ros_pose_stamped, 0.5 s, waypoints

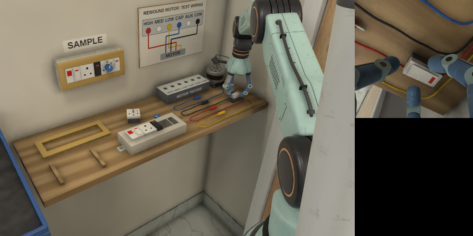R 393 -528 895, -1 0 -100, -22 -98 0, 38, tips 0 -27 146, 23 14 147, -24 13 147. Base. Camera -56 456 1470, 49 -67 -56, -79 -61 5
pose: {position: {x: 0.3931, y: -0.5276, z: 0.8946}, orientation: {x: 0.994, y: -0.109, z: -0.003, w: 0.001}}
gripper: {position: 0.0382}
thumb: {thumb_x: 0.0000, thumb_y: -0.0269, thumb_z: 0.1462}
index: {index_x: 0.0235, index_y: 0.0136, index_z: 0.1469}
middle: {middle_x: -0.0238, middle_y: 0.0134, middle_z: 0.1466}
base: {forward: 0.0000, left: 0.0000, turn_left: 0.000}

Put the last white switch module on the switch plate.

pose: {position: {x: 0.3927, y: -0.5275, z: 0.8845}, orientation: {x: 0.994, y: -0.109, z: -0.003, w: 0.001}}
gripper: {position: 0.0319}
thumb: {thumb_x: 0.0000, thumb_y: -0.0229, thumb_z: 0.1472}
index: {index_x: 0.0185, index_y: 0.0106, index_z: 0.1469}
middle: {middle_x: -0.0188, middle_y: 0.0114, middle_z: 0.1466}
base: {forward: 0.0001, left: -0.0001, turn_left: 0.000}
